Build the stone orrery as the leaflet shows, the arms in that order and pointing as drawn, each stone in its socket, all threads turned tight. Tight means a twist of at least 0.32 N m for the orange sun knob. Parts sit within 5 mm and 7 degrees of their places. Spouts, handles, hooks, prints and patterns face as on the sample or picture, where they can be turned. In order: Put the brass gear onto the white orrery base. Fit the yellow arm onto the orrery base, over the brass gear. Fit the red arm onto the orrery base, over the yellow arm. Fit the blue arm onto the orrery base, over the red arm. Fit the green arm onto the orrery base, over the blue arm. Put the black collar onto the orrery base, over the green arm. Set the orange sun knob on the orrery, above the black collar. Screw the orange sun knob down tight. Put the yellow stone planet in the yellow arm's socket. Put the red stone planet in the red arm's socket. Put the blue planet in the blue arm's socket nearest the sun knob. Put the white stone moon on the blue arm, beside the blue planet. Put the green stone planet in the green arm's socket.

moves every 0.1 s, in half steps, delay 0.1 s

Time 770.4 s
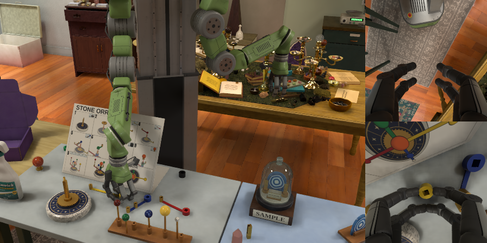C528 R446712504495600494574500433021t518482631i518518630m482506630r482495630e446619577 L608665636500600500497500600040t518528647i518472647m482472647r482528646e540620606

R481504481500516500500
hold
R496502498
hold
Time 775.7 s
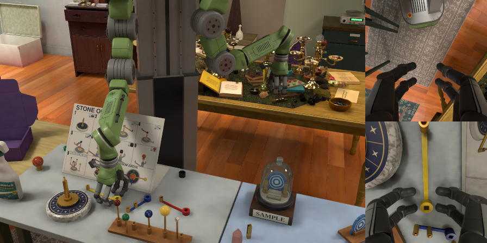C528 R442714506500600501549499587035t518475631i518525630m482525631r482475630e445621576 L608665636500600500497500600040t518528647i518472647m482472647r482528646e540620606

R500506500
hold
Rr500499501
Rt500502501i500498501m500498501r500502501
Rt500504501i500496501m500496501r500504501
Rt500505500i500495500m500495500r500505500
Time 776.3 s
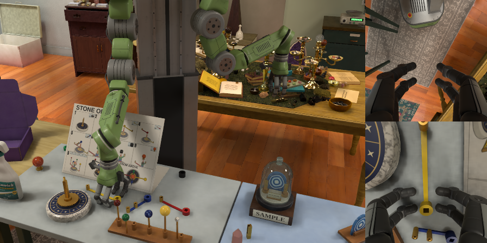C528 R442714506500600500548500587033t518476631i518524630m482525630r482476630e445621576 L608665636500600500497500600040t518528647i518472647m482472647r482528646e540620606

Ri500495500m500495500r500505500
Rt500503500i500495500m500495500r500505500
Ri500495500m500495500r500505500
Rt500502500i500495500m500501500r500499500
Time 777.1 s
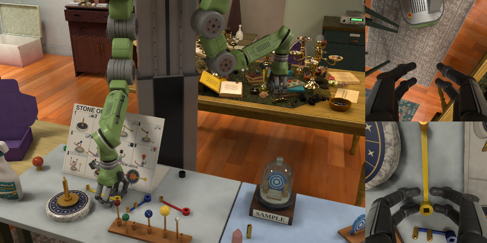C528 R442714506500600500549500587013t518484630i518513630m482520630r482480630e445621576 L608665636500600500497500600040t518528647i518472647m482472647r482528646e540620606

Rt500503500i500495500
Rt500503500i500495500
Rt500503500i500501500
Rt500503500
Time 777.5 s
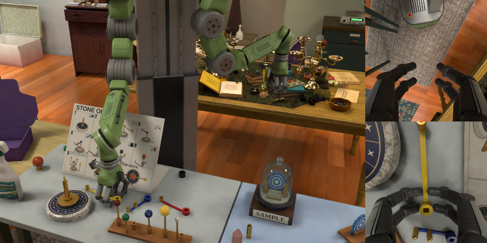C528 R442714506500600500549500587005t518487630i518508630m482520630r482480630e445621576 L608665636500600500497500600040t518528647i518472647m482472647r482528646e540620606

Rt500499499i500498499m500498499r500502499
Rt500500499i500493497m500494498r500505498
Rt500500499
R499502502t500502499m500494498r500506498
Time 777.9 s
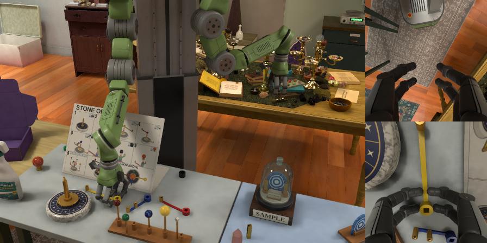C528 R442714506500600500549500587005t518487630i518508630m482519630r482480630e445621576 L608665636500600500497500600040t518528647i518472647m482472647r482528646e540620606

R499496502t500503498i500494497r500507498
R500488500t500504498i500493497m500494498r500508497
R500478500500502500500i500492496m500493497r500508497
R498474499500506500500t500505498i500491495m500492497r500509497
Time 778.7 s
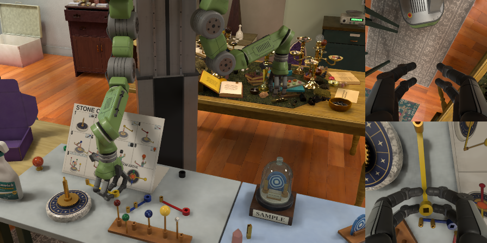C528 R441705505500600500563500577004t518488630i518508631m482518630r482481630e445619578 L608665636500600500497500600040t518528647i518472647m482472647r482528646e540620606

R477460488500564500500t500506496
R475464487502566501500
R475466487502566501500e497494489
R475468487500566500500 Le498494499
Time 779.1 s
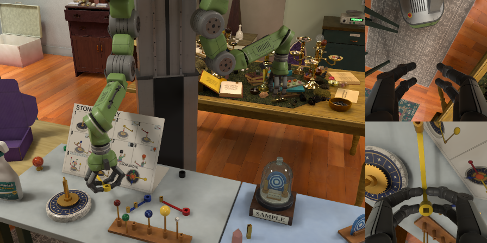C528 R436696503500600500592500539004t518488630i518508631m482518629r482481630e445617577 L608665636500600500497500600040t518528647i518472647m482472647r482528646e540620606

R474470489500568500500e496492491
R475470492500568500500
R476474494502566501500
R477474493502568501500
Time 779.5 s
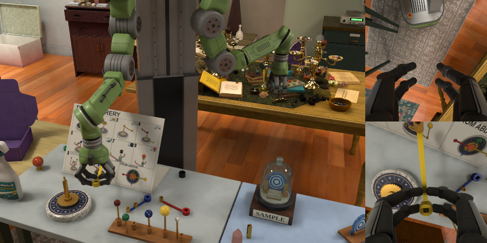C528 R430689500500600500599500489004t518488630i518508631m482518629r482481630e444615575 L608665636500600500497500600040t518528647i518472647m482472647r482528646e540620606

R475476492500568500500
R474476493500566500500
R474478493500566500500
R472478492500568500500
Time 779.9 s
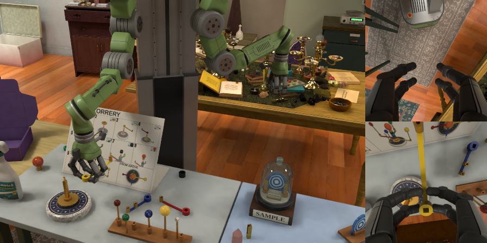C528 R425684499500600500581500442004t518488630i518508631m482518629r482481630e443613573 L608665636500600500497500600040t518528647i518472647m482472647r482528646e540620606

R471480492500568500500
R471480492500566500500
R471484492502566501500
R471486492500566500500
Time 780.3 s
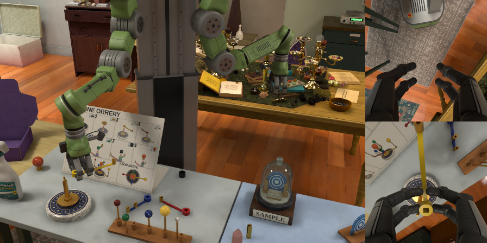C528 R419679497500600500542500409004t518488630i518508631m482518629r482481630e441610569 L608665636500600500497500600040t518528647i518472647m482472647r482528646e540620606

R470490489500566500500
R472498490500562500500
R477508493499550502500i500487491m500491496
R486518497500538500500
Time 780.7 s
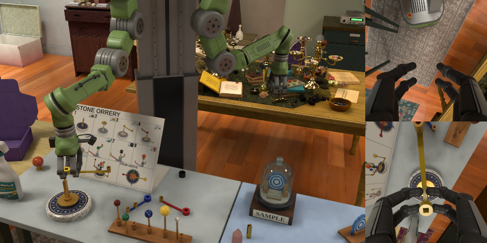C528 R412678494500600500496500400004t518488630i518508631m482518629r482481630e438608566 L608665636500600500497500600040t518528647i518472647m482472647r482528646e540620606

R494512499500522500500
R497504501
hold
hold
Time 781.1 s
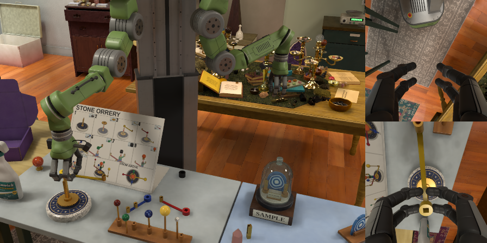C528 R411680494500600500482500402004t518488630i518508631m482518629r482481630e438608565 L608665636500600500497500600040t518528647i518472647m482472647r482528646e540620606

R500508500498504499500
R501518498498510499500
R501522498
R500524500
R500526500
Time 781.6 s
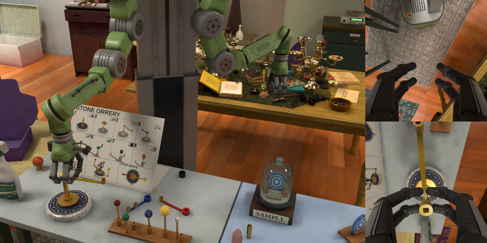C528 R411683493500600500478500402004t518488630i518508631m482518629r482481630e438609565 L608665636500600500497500600040t518528647i518472647m482472647r482528646e540620606

R501528503
R500532500
R502546501
R502556501t500507496i500487491m500492498
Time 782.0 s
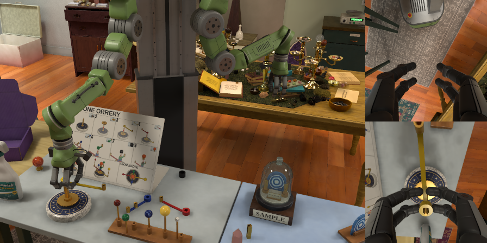C528 R411689493500600500478500402004t518487630i518507630m482517629r482481630e437611563 L608665636500600500497500600040t518528647i518472647m482472647r482528646e540620606

R502562501
R502550501
R502538501
R502522501
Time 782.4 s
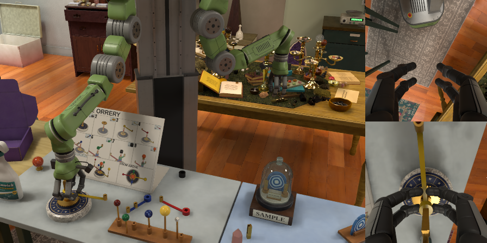C528 R411701493500600500478500402004t518488630i518507630m482518630r482481630e436613561 L608664636500600500497500600040t518528647i518472647m482472647r482528646e540620606

hold
hold
hold
R502502501500502500500t500505497i500490493m500493497r500509496
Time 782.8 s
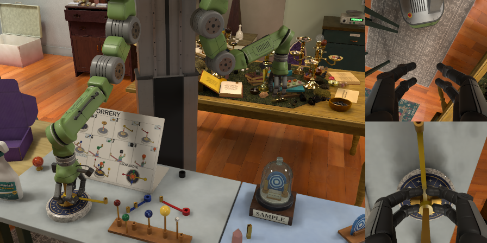C528 R411702493500600500478500402004t518488630i518507630m482518630r482481630e436613561 L608665636500600500497500600040t518528647i518472647m482472647r482528646e540620606

Rt500502499i500496498m500498499r500503499
Rt500499500i500501500m500501500r500499500
Rt500498500m500501500
Rt500497500i500503500m500502500r500498500
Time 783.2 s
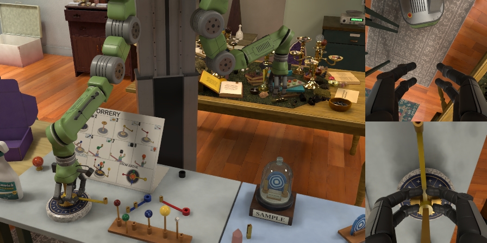C528 R411702493500600500477499403004t518487630i518507630m482519631r482480630e436613561 L608664636500600500497500600040t518528647i518472647m482472647r482528646e540620606

Rt500497500i500503500m500502500r500498500
Rt500494500i500508500m500506500r500494500
Rt500490501i500516500m500509500r500491500
Rm500506500r500494500
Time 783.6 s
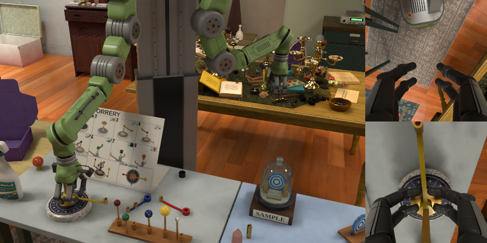C528 R411702493500600500477500403015t518482630i518513630m482523631r482476630e436613561 L608665636500600500497500600040t518528647i518472647m482472647r482528646e540620606

Rt500495500m500502500r500498500
Rt500498500m500498500r500502500
Rm500498500r500503500
R500500500
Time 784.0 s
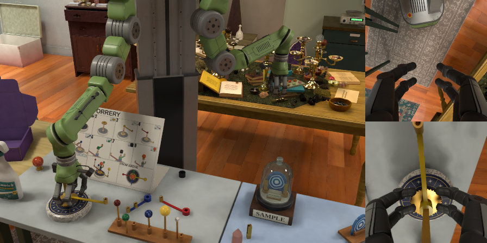C528 R411702493500600500477500403034t518475631i518525630m482526631r482473630e436613561 L608665636500600500497500600040t518528647i518472647m482472647r482528646e540620606

R500488500
R499472502
R499458502
R499448502
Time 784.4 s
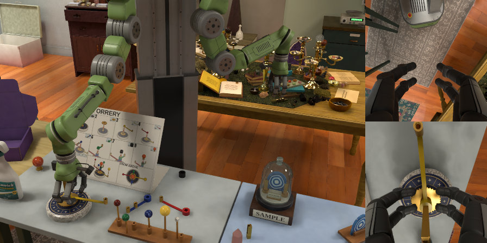C528 R411698493500600499477499403035t518475631i518525630m482525631r482474630e437612563 L608665636500600500497500600040t518528647i518472647m482472647r482528646e540620606

R500432500
R506424501
R539444502500504500500
R577476504501510498500
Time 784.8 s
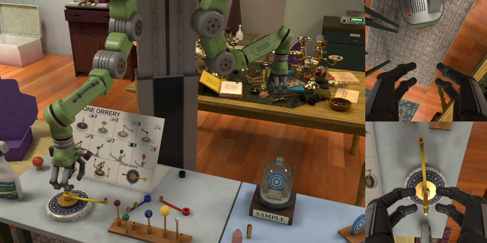C528 R412683493500600499477499403035t518475631i518525630m482525631r482474630e439609566 L608665636500600500497500600040t518528647i518472647m482472647r482528646e540620606

R597500505501512498500e524502519
R603512501500510500500e523504516
R603518501500510500500e520502510
R601520500501510498500e519500503
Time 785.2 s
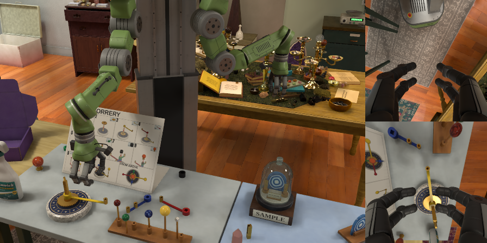C528 R434683494499600499469499405035t518475631i518525630m482525631r482474630e444609570 L608665636500600500497500600040t518528647i518472647m482472647r482528646e540620606

R600524502501510498500e517500498
R602524499499512497500e517500493
R602524499499512497500e520500488
R600524498499512497500e522500480
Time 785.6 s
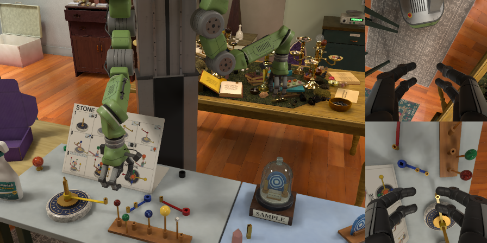C528 R456687493499600499461499408035t518475631i518525630m482525631r482474630e448609568 L608665636500600500497500600040t518528647i518472647m482472647r482528646e540620606

R599526495501514498500e526498475
R599526495501514498500e530500468 Le500490500
R599528495499514497500
R598530494499514497500
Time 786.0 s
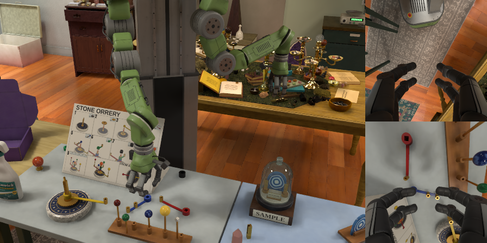C528 R478692492499600500452500412035t518475631i518525630m482525631r482474630e455609561 L609664636500600500497500600040t518528647i518472647m482472647r482528646e540619606

R595532495499512497500
R587532493499512497500
R567534496499510497500
R547532497498508499500
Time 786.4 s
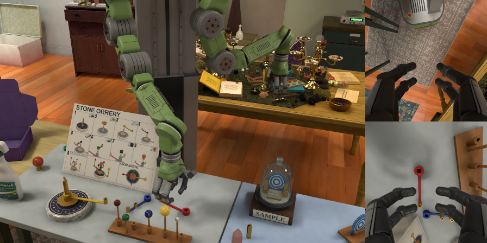C528 R498699491500600500444500417035t518475631i518525630m482525631r482474630e465608553 L609665636500600500497500600040t518528647i518472647m482472647r482528646e540619606

R525522499
hold
hold
hold
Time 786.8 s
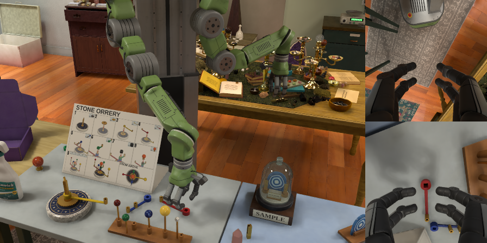C528 R503703491500600499442499419035t518475631i518525630m482525631r482474630e467608551 L609665636500600500497500600040t518528647i518472647m482472647r482528646e540619606

hold
hold
R496502498
hold
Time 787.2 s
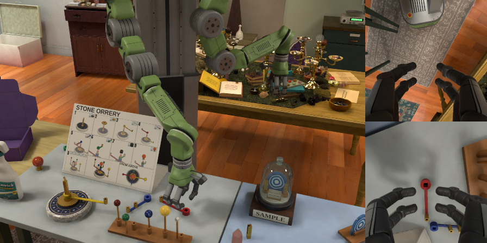C528 R503703491500600499442499419035t518475631i518525630m482525631r482474630e467608551 L609665636500600500497500600040t518528647i518472647m482472647r482528646e540619606

hold
hold
R498520504503500499500
R497538505
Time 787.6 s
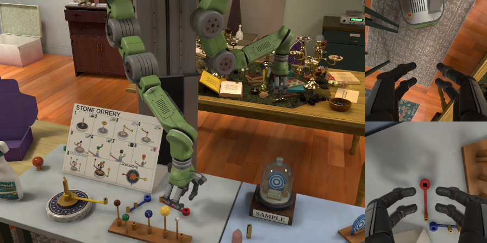C528 R502704491500600500442500419035t518475631i518525630m482525631r482474630e467608550 L609665636500600500497500600040t518528647i518472647m482472647r482528646e540619606

R495544504
R498540504
R499534502
R500528500
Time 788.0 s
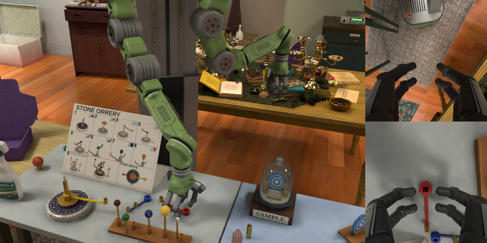C528 R502713491500600501442501419035t518475631i518525630m482525631r482474630e469609547 L609665636500600500497500600040t518528647i518472647m482472647r482528646e540619606

R500516500
hold
hold
Rt500504500i500496500m500495500r500505500
hold
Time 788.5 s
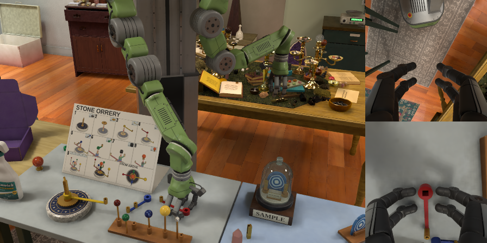C528 R502714491500600500442500419034t518475631i518525630m482525630r482475630e470608545 L609665636500600500497500600040t518528647i518472647m482472647r482528646e540619606

Rt500504500i500496500
Rt500503500i500496500m500496500r500505500
Ri500496501m500496501
Rt500502501i500496501m500496501r500504501
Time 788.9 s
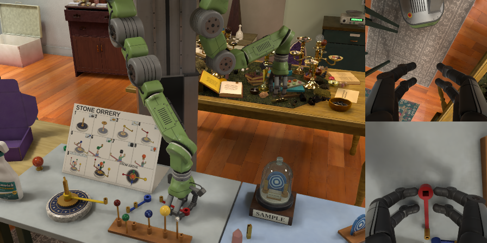C528 R502714491500600501442501419025t518479630i518520630m482519630r482480630e470608545 L609665636500600500497500600040t518528647i518472647m482472647r482528646e540619606

Rt500498500i500501500m500496500r500504500
R496506503i500501500m500495500r500505500
Rm500495500r500505500
Rm500495500r500505500
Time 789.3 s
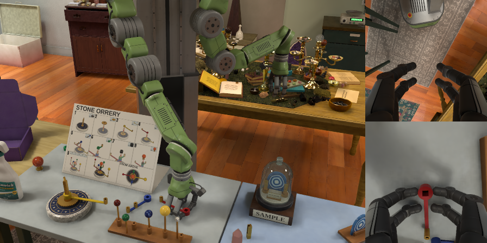C528 R502714491500600500442500419025t518478630i518520630m482514630r482485630e470608545 L609665636500600500497500600040t518528647i518472647m482472647r482528646e540619606

Rm500496500r500505500
Rm500496500r500505500
Rm500496501
Rt500503500i500499500m500499500r500501500
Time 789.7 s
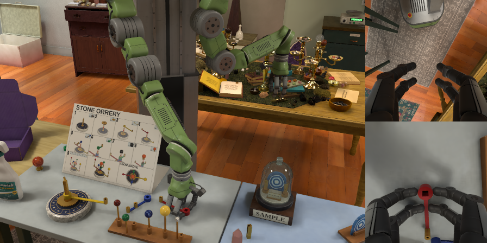C528 R502714491500600500442500419026t518478630i518520630m482510630r482490630e470608545 L609665636500600500497500600040t518528647i518472647m482472647r482528646e540619606

Rt500506498i500495498m500495497r500505497
Rt500506499
Rt500504499
hold
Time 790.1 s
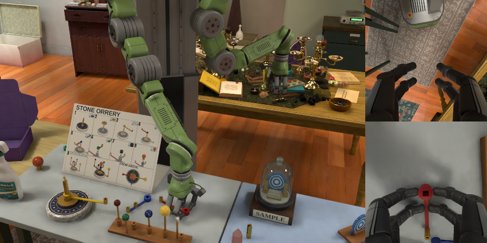C528 R502714491500600501442500419022t518481630i518519630m482510630r482490630e470608545 L609665636500600500497500600040t518528647i518472647m482472647r482528646e540619606

R499500502
R499492502i500494498m500494497r500506497
R497482501t500504499m500493497
R497474501t500505498i500493497m500493496r500507496
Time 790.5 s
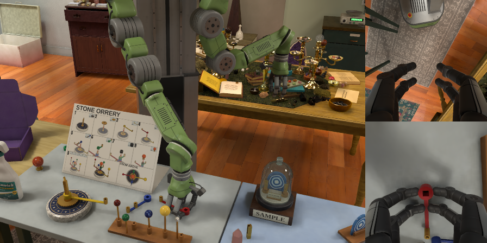C528 R502713491500600501442501419022t518481630i518519630m482510630r482490630e469609547 L609665636500600500497500600040t518528647i518472647m482472647r482528646e540619606

R486468502500498500500
R467464503500496500500t500506497i500491496m500491495r500509495
R444460505500494500500
R421458504500492500500t500507496i500490495m500489494r500511494
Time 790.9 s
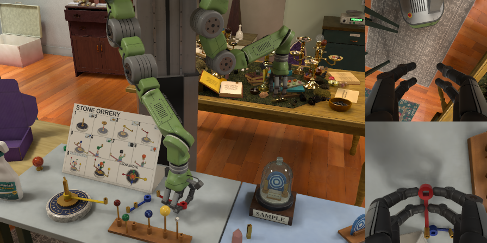C528 R497705492500600500444501417021t518481630i518518630m482510630r482490630e463609554 L609665636500600500497500600040t518528647i518472647m482472647r482528646e540619606

R407456506500492500500
R402458508500492500500i500489495m500488493r500512493
R399458509502490501500
R399460509501490503500
